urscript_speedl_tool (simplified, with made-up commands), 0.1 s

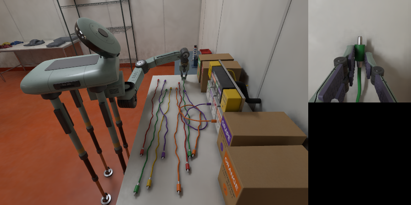R 223 642 1323, 3 98 22, 99 0 -15, 16. Base. Camera 682, -4 56 83, 100 8 0

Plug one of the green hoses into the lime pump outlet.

speedl(in_tool([0.000, 0.004, -0.119, -0.16, 0.00, 0.63]), a=5)
rq_move(255)
set_base([0.000, 0.000, 0.00])
